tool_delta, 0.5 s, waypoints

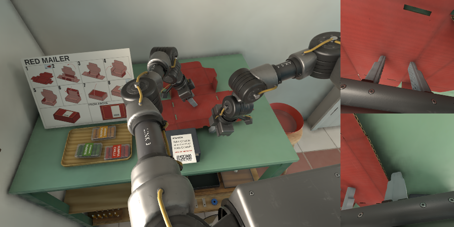R 142 686 453, -25 95 19, 11 22 -97, 0. L 76 688 626, 47 88 8, -15 0 99, 50. Base. Camera 706, -3 78 62, 100 4 0

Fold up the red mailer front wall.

R495479484519501500500 L506500511500501500501 B500500500
